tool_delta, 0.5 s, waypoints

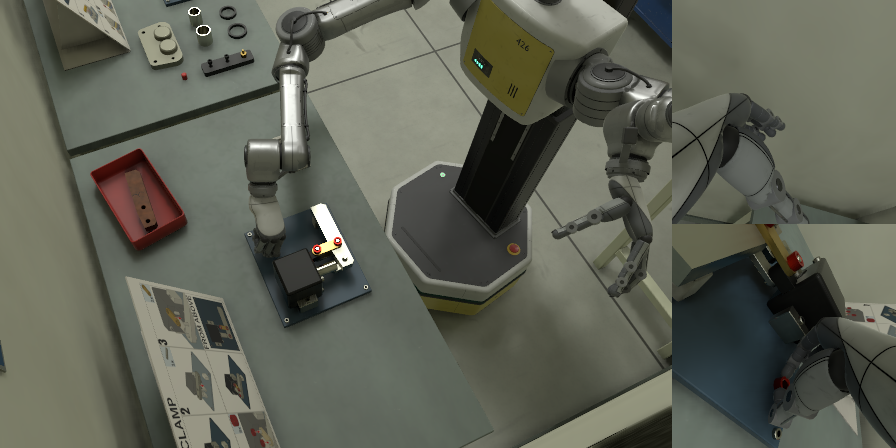R -141 1264 637, -32 93 -15, 42 -1 -91, 5, tips 17 36 123, 18 67 124, 7 47 80, -11 43 71. L 425 841 406, -71 45 -54, -65 -15 74, 104, tips 9 10 133, 25 -112 135, 6 -113 135, -11 -113 131. Base. Camera 1282, 2 87 49, 100 -3 0

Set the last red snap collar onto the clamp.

R493499484500500500495t501517494i503483492m500500494r500500494 L500500501500500500500 B501500500
